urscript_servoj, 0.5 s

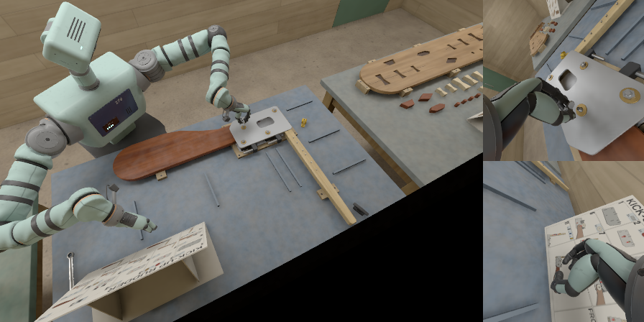R joints 55 75 -31 122 92 -86 63, 508 -241 96, 0 0 -100, 95 33 0, 8, tips 15 24 91, 14 55 92, 5 36 62. L joints 93 82 -83 120 103 -118 159, 496 334 76, 0 0 -100, -51 -86 0, 8, tips 13 -27 105, 18 -47 105, 3 -49 105. Torso joints 191. Base. Camera 897 -210 845, -32 41 -85, 82 58 -3
servoj([0.9540, 1.3117, -0.5429, 2.1215, 1.6071, -1.5070, 1.0938]) # right
rq_move(228) # right
set_thumb([0.015, 0.024, 0.091]) # right
set_index([0.014, 0.055, 0.092]) # right
set_middle([0.005, 0.036, 0.062]) # right
servoj([1.6243, 1.4230, -1.4469, 2.0925, 1.8053, -2.0533, 2.7713]) # left
rq_move(229) # left
set_thumb([0.013, -0.027, 0.105]) # left
set_index([0.018, -0.047, 0.105]) # left
set_middle([0.003, -0.049, 0.105]) # left
set_torso([0.191])
set_base([0.000, 0.000, 0.0000])

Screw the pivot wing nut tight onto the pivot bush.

rq_move(229) # right
set_thumb([0.014, 0.024, 0.091]) # right
set_index([0.014, 0.054, 0.092]) # right
servoj([1.6313, 1.3784, -1.4494, 2.0493, 1.8082, -2.0601, 2.7740]) # left
rq_move(255) # left
set_thumb([0.013, -0.036, 0.102]) # left
set_index([0.017, -0.044, 0.104]) # left
set_middle([0.004, -0.043, 0.102]) # left
